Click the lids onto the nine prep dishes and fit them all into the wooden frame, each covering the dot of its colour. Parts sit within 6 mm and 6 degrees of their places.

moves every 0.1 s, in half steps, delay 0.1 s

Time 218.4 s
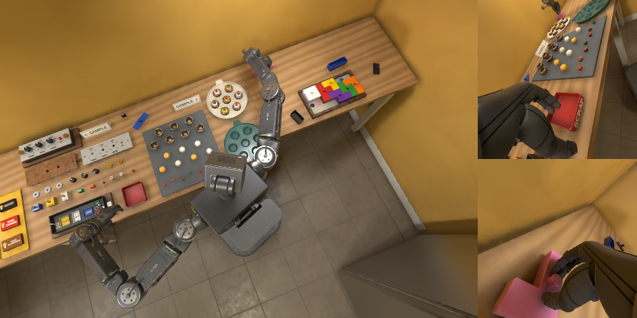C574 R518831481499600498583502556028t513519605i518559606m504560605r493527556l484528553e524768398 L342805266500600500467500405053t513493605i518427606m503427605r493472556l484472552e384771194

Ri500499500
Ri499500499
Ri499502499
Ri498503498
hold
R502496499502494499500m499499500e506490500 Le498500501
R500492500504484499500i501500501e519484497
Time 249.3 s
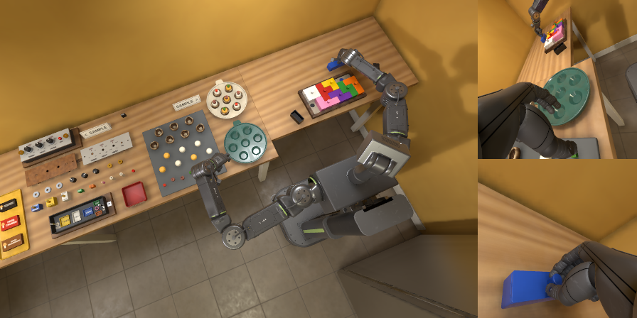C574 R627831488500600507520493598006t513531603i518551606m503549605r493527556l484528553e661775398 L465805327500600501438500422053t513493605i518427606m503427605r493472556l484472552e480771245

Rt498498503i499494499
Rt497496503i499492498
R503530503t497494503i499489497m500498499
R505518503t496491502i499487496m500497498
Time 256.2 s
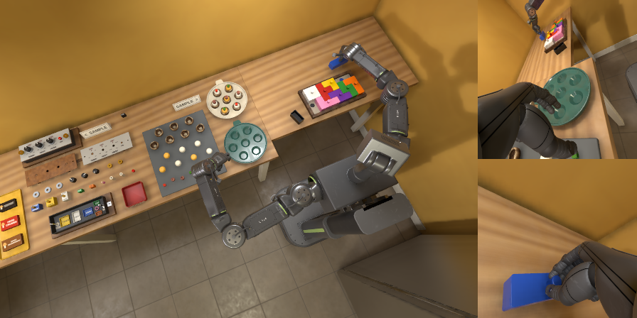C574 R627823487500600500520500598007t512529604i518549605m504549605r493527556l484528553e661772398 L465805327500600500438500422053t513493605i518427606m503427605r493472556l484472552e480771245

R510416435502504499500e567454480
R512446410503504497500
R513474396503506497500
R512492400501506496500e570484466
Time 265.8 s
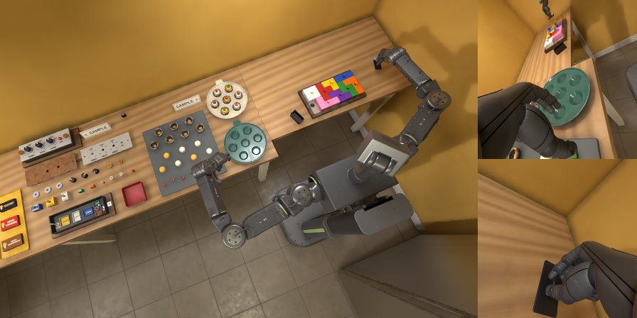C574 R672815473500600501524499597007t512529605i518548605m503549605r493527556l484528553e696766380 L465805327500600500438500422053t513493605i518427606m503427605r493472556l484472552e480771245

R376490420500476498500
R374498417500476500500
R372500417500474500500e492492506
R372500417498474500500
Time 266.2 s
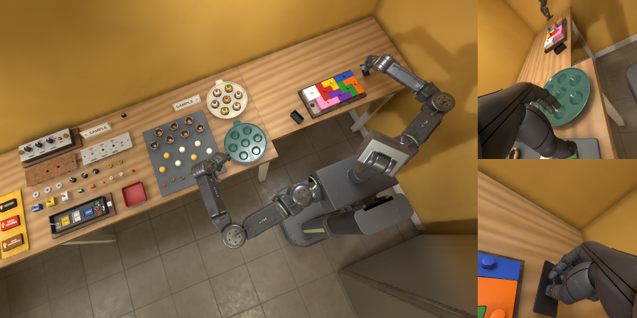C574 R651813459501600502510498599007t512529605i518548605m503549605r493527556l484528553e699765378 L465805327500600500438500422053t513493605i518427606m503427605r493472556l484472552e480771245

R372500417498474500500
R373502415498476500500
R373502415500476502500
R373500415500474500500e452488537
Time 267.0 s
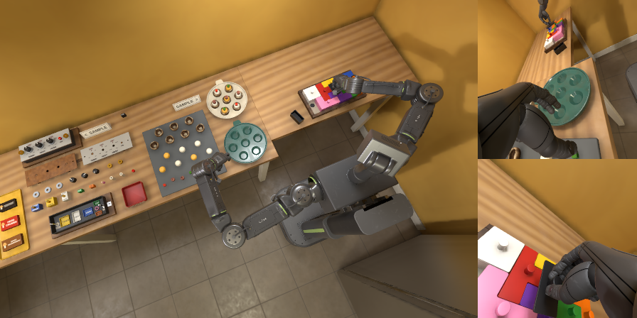C574 R608813431502600503481497598007t512529605i518548605m503549605r493527556l484528553e687762387 L465805327500600500438500422053t513493605i518427606m503427605r493472556l484472552e480771245

R374500417500476500500e393434539
R376500418500476500500e388442534
R376504418502476500500e380452528
R380512419500476500500e377462521
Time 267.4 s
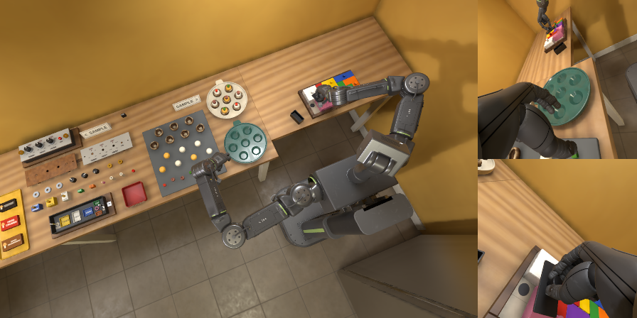C574 R586813418501600504467497594007t512529605i518548605m503549605r493527556l484528553e670753394 L465805327500600500438500422053t513493605i518427606m503427605r493472556l484472552e480771245

R393532426500478500500e380486518
R409552436500480502500e393514515
R433558453500486502500e421528511
R456548469501490502500
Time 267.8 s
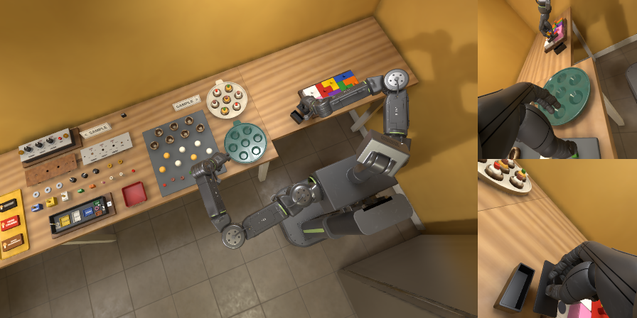C574 R567819405501600504455497589007t512529605i518548605m503549605r493527556l484528553e649749398 L465805327500600500438500422053t513493605i518427606m503427605r493472556l484472552e480771245

R479528485
hold
hold
hold
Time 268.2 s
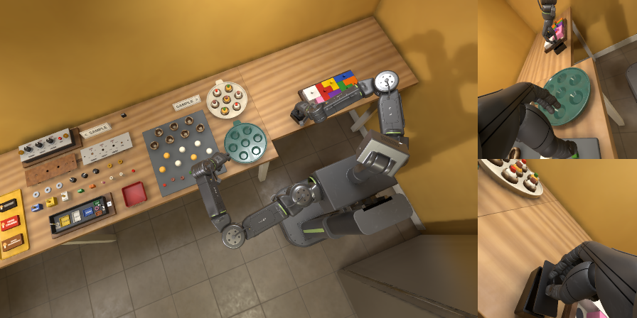C574 R563825403501600505453496588007t512529605i518548605m503549605r493527556l484528553e642753399 L465805327500600500438500422053t513493605i518427606m503427605r493472556l484472552e480771245

hold
hold
hold
R504498501
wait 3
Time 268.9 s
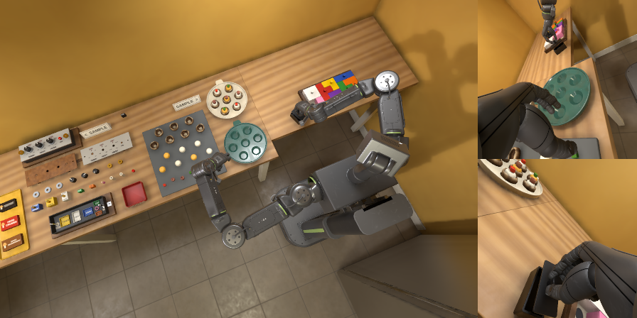C574 R563824403500600505453496588007t512529605i518548605m503549605r493527556l484528553e642753399 L465805327500600500438500422053t513493605i518427606m503427605r493472556l484472552e480771245

R502506499498508500500
R502512500496514499500
R500518500497516497500e475504500
R500520500497514497500e476496498
R500522498e476496498
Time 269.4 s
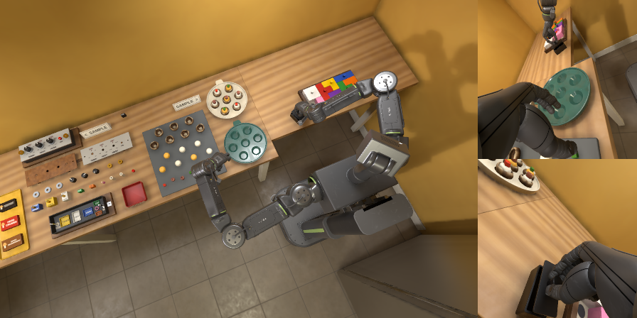C574 R563826403501600503458498591007t512529605i518548605m503549605r493527556l484528553e640754399 L465805327500600500438500422053t513493605i518427606m503427605r493472556l484472552e480771245

R502524499e480496497
R502518499
hold
hold
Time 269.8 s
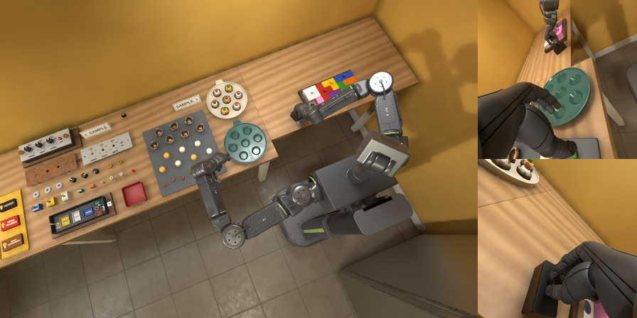C574 R562830403502600502462499592007t512529605i518548605m503549605r493527556l484528553e637753398 L465805327500600500438500422053t513493605i518427606m503427605r493472556l484472552e480771245

hold
R504510499
R504518499
R504526499
R504532501t502501500i500501501m501500500
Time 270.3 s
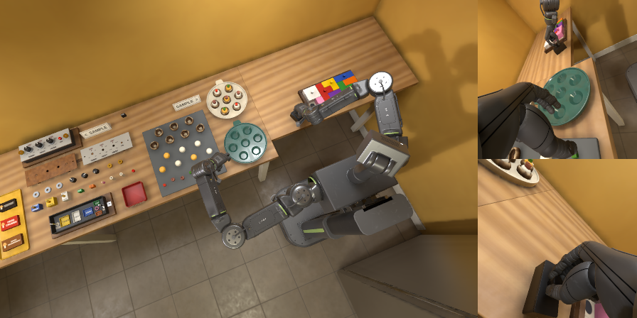C574 R562831403502600502462499592006t511529605i518548605m503549605r493527556l484528553e637753398 L465805327500600500438500422053t513493605i518427606m503427605r493472556l484472552e480771245

R504532501t503500500
Rt505499500m501498499
Rt506499500m501496499
R504528501t507500501i499502500m500495499
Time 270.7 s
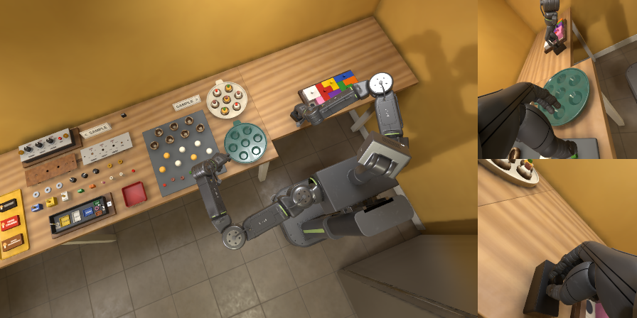C574 R562831403501600503462498592007t511530604i518548606m504551606r493527556l484528553e637754399 L465805326500600501438500422053t513493605i518427606m503427605r493472556l484472552e480771245

R504516499t509501501m500494498
R504504499
R502502500t502500501i500499500m499499499
Rm499498499
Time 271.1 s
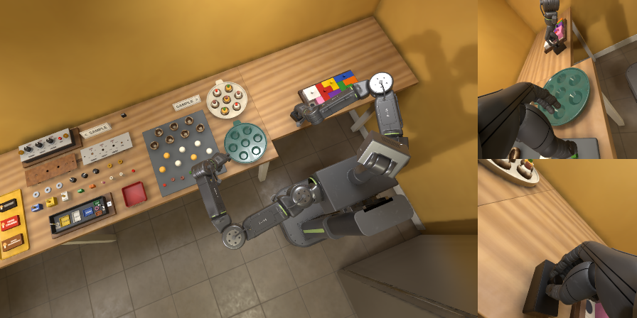C574 R563831403502600502461499592007t512530604i517550605m504550606r493527556l484528553e637754399 L465805327500600500438500422053t513493605i518427606m503427605r493472556l484472552e480771245

Rt501502500i501496499
Rt501503499i501495499
Rt501504499i501494499
Rt500495500i500504500m500506500
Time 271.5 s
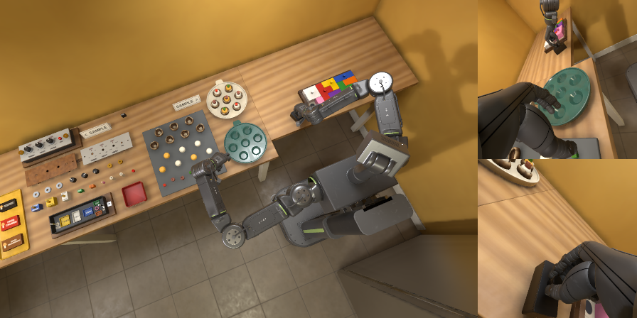C574 R562831403502600502462499592007t512529605i518549605m503549605r493527556l484528553e637754398 L465805327500600500438500422053t513493605i518427606m503427605r493472556l484472552e480771245

Rt500483499i499508500m500508499
Rt502481498i497508500m501508499
Rt503482498i497508499m500509499
Rt503488499i497508499m499505501
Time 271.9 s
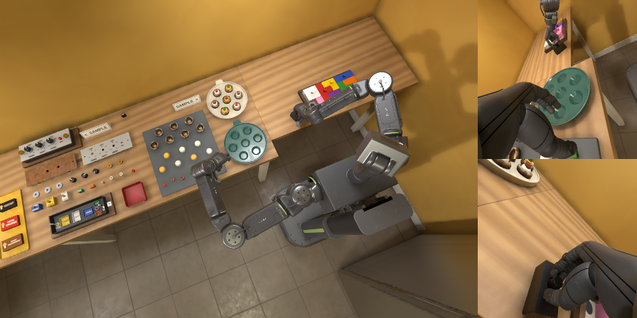C574 R562831403502600502462499592023t512519604i518553605m503556604r493527556l484528553e637754399 L465805327500600500438500422053t513493605i518427606m503427605r493472556l484472552e480771245

Rt499496501i499509499
Rt498505502i503512501m500500501
Rt496511502i505507502m500499501
Rt495519500i503499501
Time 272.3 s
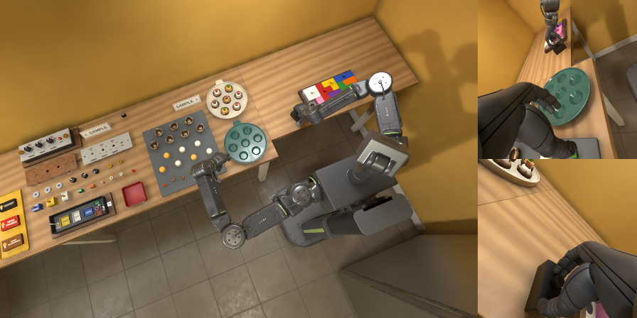C574 R562831403502600502462499592040t514509604i516563604m502561605r493527556l484528553e637754399 L465805327500600500438500422053t513493605i518427606m503427605r493472556l484472552e480771245

Rt494524499i500494501
Rt496524497i499494500m500500499
Rt499517497i499496500m500498498
Rt504503498m500497498
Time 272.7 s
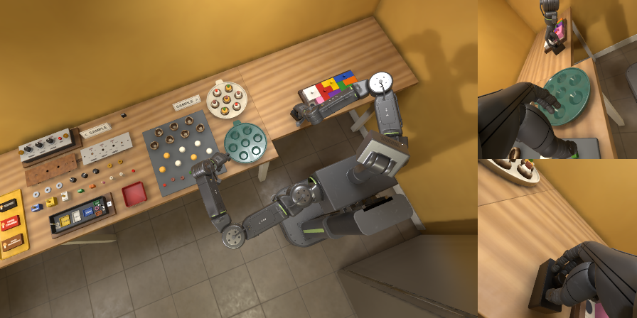C574 R562831403502600502462499592019t508529605i518562606m502561606r493527556l484528553e637754399 L465805327500600500438500422053t513493605i518427606m503427605r493472556l484472552e480771245

Rt505486501i500496499m500499499
R504502499t509480501i500495499m500499500
R506498508497500503500t503480501i500495500m500500501
R506492516495500505500t500485501
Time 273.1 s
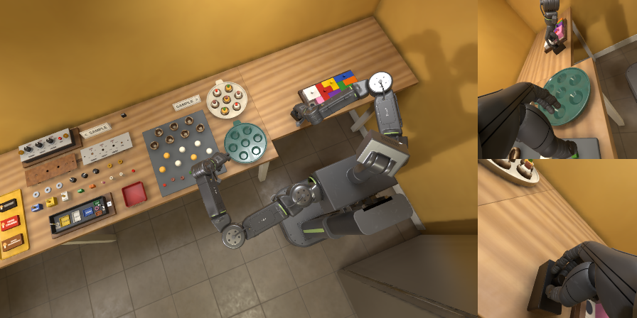C574 R562831403502600502462499592020t513526604i518558605m502559604r493527556l484528553e637754399 L465805327500600500438500422053t513493605i518427606m503427605r493472556l484472552e480771245

R506492516t496485501i500501501
Rt497499501i500503500
Rt499506500i500504500m501500500
Rt500510500
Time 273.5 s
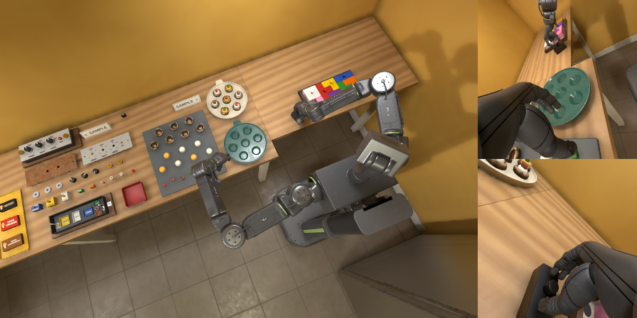C574 R563830405500600500462500592036t512509605i518557606m502559605r493527556l484528553e640754399 L465805327500600500438500422053t513493605i518427606m503427605r493472556l484472552e480771245

hold
Rt500504500i499501500
hold
Rt500511499i500491500m500490500
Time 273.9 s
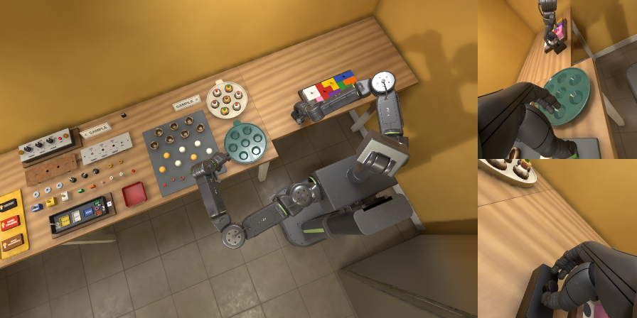C574 R563830405500600500462500592028t512518605i518559606m503560605r493527556l484528553e640754399 L465805327500600500438500422053t513493605i518427606m503427605r493472556l484472552e480771245

Ri500491500
Rt500510500i500491500
hold
Ri500496499
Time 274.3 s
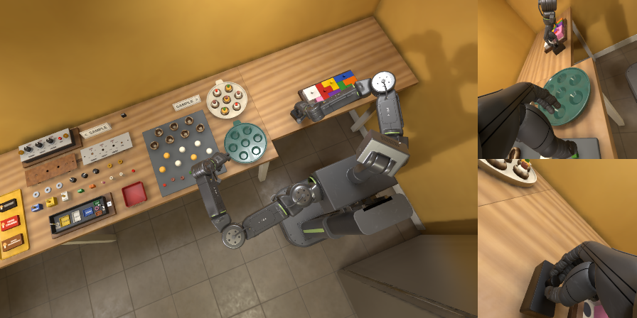C574 R563830405500600500462500592011t512528605i518552606m503550605r493527556l484528553e640754399 L465805327500600500438500422053t513493605i518427606m503427605r493472556l484472552e480771245

Rt501504499i500495498
Rt501506498i500493498
Rt502507497i499492497
Rt502508496i499491497
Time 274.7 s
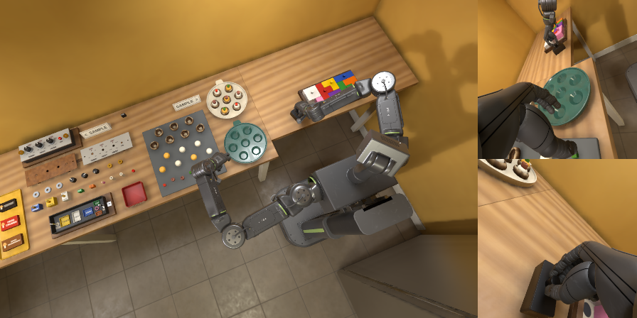C574 R563830405500600500462500592008t512529605i518550606m503550605r493527556l484528553e640754399 L465805327500600500438500422053t513493605i518427606m503427605r493472556l484472552e480771245

Rt502508496i499490497
Rt502509496i499489496
hold
hold
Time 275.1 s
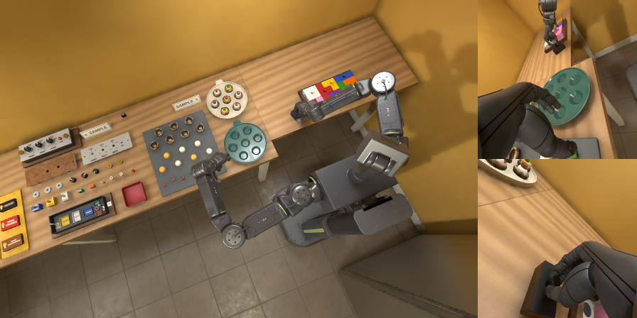C574 R563830405500600500462500592008t512528604i517549605m503550605r493527556l484528553e640754399 L465805327500600500438500422053t513493605i518427606m503427605r493472556l484472552e480771245

hold
R502480499e501482496
R506458500e510470494
R519424507500504500500e527452490
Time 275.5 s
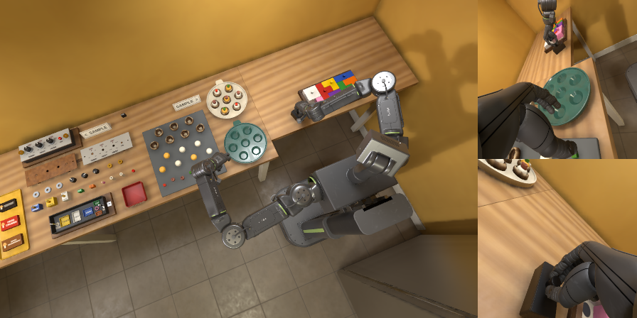C574 R563829405500600500462500592008t512528603i517548605m503550605r493527556l484528553e640753399 L465805327500600500438500422053t513493605i518427606m503427605r493472556l484472552e480771245

R537404515502510500500e547446487
R565412529504520501500e565452485
R587440538504526499500e571454480
R600468544505530497500e565462479
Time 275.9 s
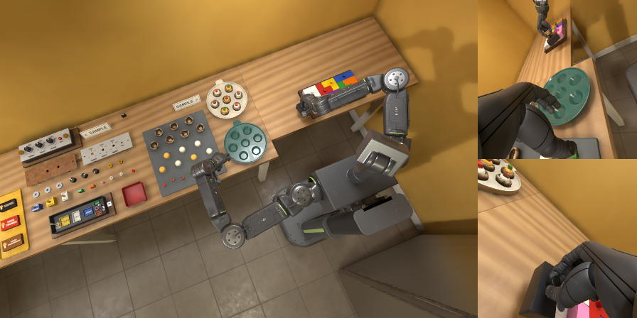C574 R570814409500600501468499595008t512528603i517548605m503550605r493527556l484528553e647745397 L465805327500600500438500422053t513493605i518427606m503427605r493472556l484472552e480771245

R596486544505530497500e563470481
R576494533504524499500
R554498524502516499500
R530498512
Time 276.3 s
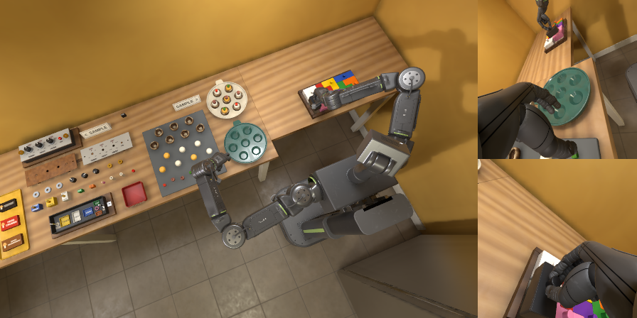C574 R585812416501600504484496599008t512528603i517548605m503550605r493527556l484528553e658740393 L465805327500600500438500422053t513493605i518427606m503427605r493472556l484472552e480771245

R513498505500504498500
hold
hold
hold
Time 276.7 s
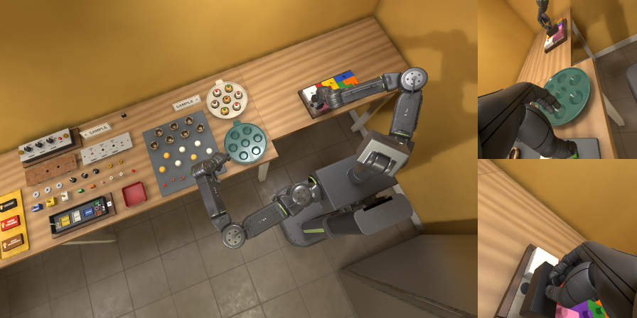C574 R587812417502600504486496599008t512528603i517548605m503550605r493527556l484528553e661740393 L465805327500600500438500422053t513493605i518427606m503427605r493472556l484472552e480771245

hold
R505522497505492503500
R507542496507486506500
R507552496507488506500
R505544497
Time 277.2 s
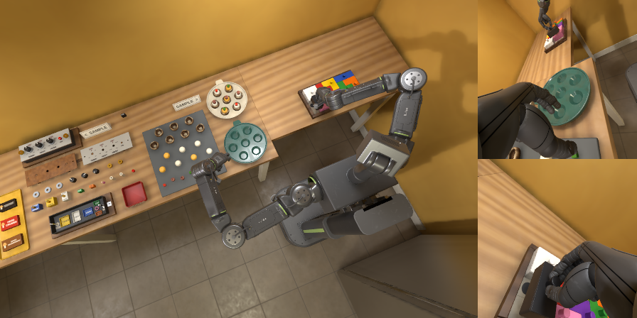C574 R587815417500600506483494598008t512528603i517548605m503550605r493527556l484528553e661742394 L465805327500600500438500422053t513493605i518427606m503427605r493472556l484472552e480771245

R504538501501498502500e492520508
R505534505
R505532505
R503528503
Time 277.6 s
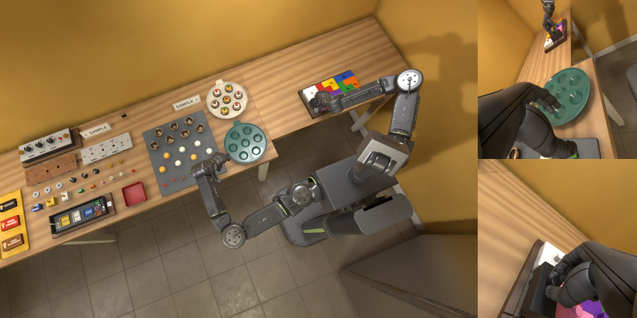C574 R588822417499600508480492598008t512528603i517548605m503550605r493527556l484528553e661746395 L465805327500600500438500422053t513493605i518427606m503427605r493472556l484472552e480771245

R502524499
R502518499
hold
R502504499
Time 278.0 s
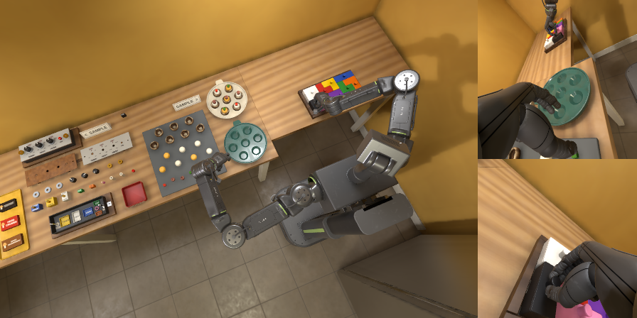C574 R588827417498600508480492598008t512528603i517548605m503550605r493527556l484528553e661749396 L465805327500600500438500422053t513493605i518427606m503427605r493472556l484472552e480771245

hold
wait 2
Rt501493500i500507500m500507500
Rt502488500i499508500m500510500
Rt502484499i498508499
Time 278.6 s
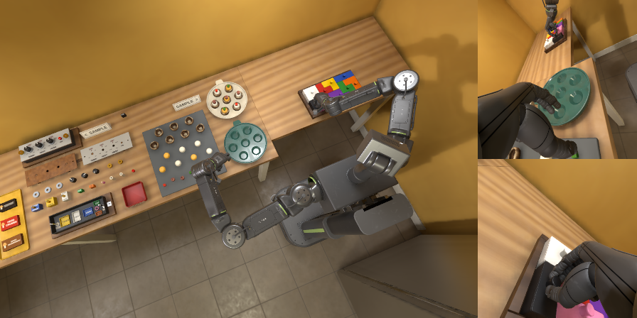C574 R588827417498600508480492598010t512527603i517549605m503551605r493527556l484528553e660749396 L465805327500600500438500422053t513493605i518427606m503427605r493472556l484472552e480771245

Rt501492500i499509499
Rt499500501i501506500
Rt499505501i502503501
hold
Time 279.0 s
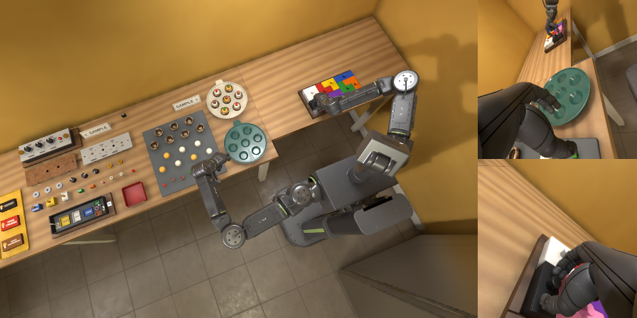C574 R588827417498600508480492598031t514515603i516560604m503559605r493527556l484528553e660749396 L465805327500600500438500422053t513493605i518427606m503427605r493472556l484472552e480771245

hold
hold
hold
R502484499
R502468499
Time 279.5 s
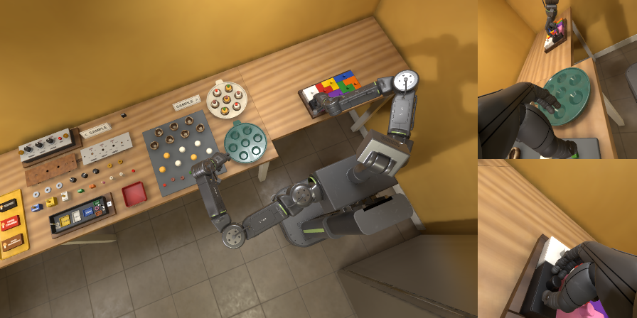C574 R588827417498600508480492598027t513520604i517560605m503559605r493527556l484528553e660749396 L465805327500600500438500422053t513493605i518427606m503427605r493472556l484472552e480771245

R505446495e514466487
R508436492e516460483
R513430483
R517430471
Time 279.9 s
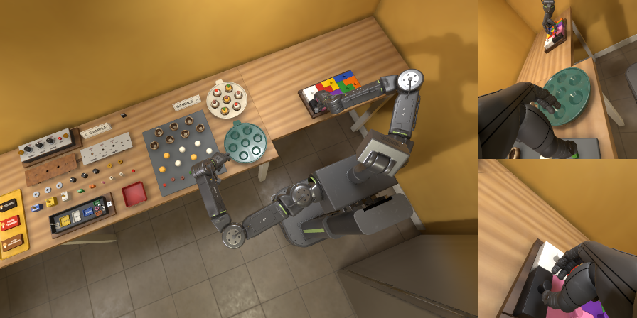C574 R588820417498600508480492598027t513520604i517560605m503560605r493527556l484528553e662745394 L465805327500600500438500422053t513493605i518427606m503427605r493472556l484472552e480771245

R525422459
R530414452e542456465
R530414452e539448460
R527424457e531440456
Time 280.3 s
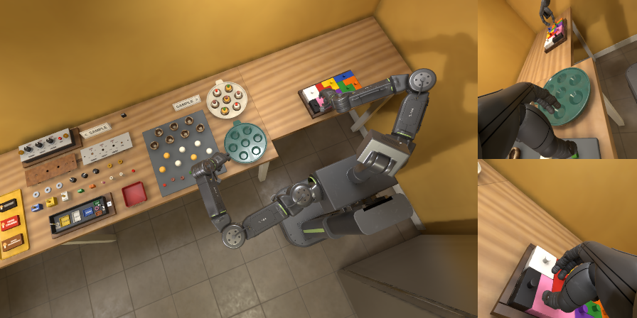C574 R592807411498600508480492598027t513520604i517560605m503560605r493527556l484528553e669738390 L465805327500600500438500422053t513493605i518427606m503427605r493472556l484472552e480771245

R520442468e521452464
R515460479e515470475
hold
hold
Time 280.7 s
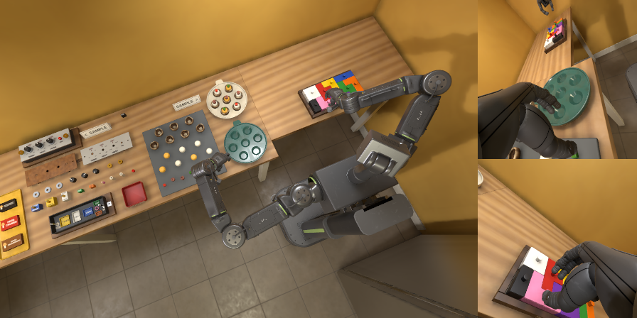C574 R595796405498600508480492598027t513520604i517560605m503560605r493527556l484528553e673730383 L465805327500600500438500422053t513493605i518427606m503427605r493472556l484472552e480771245

R502498499
hold
hold
hold
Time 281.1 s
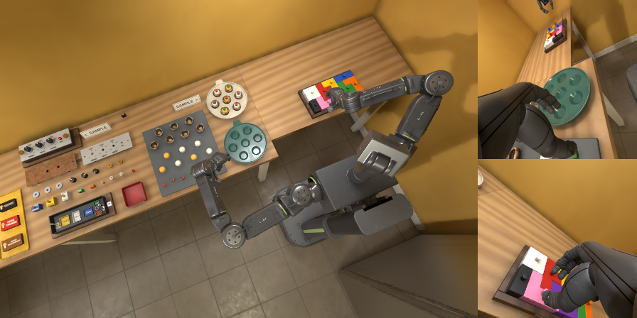C574 R596795405498600508480492598027t513520604i517560605m503560605r493527556l484528553e674730383 L465805327500600500438500422053t513493605i518427606m503427605r493472556l484472552e480771245

hold
hold
hold
hold
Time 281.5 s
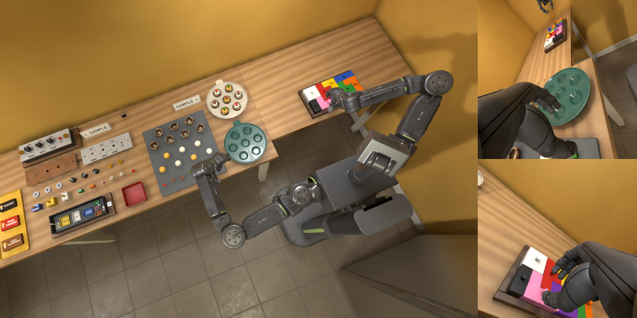C574 R595795405498600508480492598027t513520604i517560605m503560605r493527556l484528553e674730383 L465805327500600500438500422053t513493605i518427606m503427605r493472556l484472552e480771245

done
